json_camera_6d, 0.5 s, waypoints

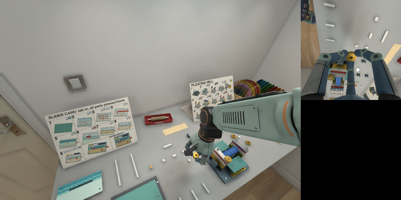R 210 255 523, 0 79 61, -4 -61 79, 21, tips 0 -17 146, 16 9 146, -17 10 147. Base. Camera 668, 0 -80 -60
{"arm": {"position": [0.210, 0.255, 0.523], "rotation": [-0.999, 0.023, -0.036, -0.042, -0.613, 0.789], "gripper": 0.021, "thumb": [0.000, -0.017, 0.146], "index": [0.016, 0.009, 0.146], "middle": [-0.017, 0.010, 0.147]}, "base": [0.000, 0.000, 0.000]}

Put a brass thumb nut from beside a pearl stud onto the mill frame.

{"arm": {"position": [0.265, 0.230, 0.529], "rotation": [-0.471, 0.538, -0.700, -0.882, -0.287, 0.373], "gripper": 0.006, "thumb": [0.000, -0.003, 0.139], "index": [-0.001, 0.000, 0.136], "middle": [0.002, -0.002, 0.135]}, "base": [0.000, 0.000, 0.000]}
